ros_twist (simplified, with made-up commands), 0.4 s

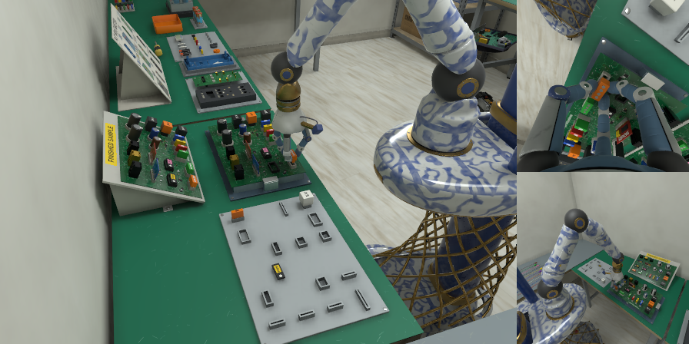R 435 -71 65, -7 -1 -100, 98 16 -8, 15, tips 0 -17 147, 11 9 146, -12 9 145. Base. Camera 632 792 697, -10 -78 -62, -99 14 -2

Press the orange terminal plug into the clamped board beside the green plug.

twist: {linear: {x: 0.002, y: 0.000, z: -0.011}, angular: {x: 0.05, y: 0.02, z: 0.00}}
gripper: {position: 0.000}
thumb: {thumb_x: 0.000, thumb_y: 0.000, thumb_z: 0.000}
index: {index_x: 0.000, index_y: 0.000, index_z: 0.000}
middle: {middle_x: 0.000, middle_y: 0.000, middle_z: 0.000}
cmd_vel: {linear: {x: 0.000, y: 0.000}, angular: {z: 0.000}}
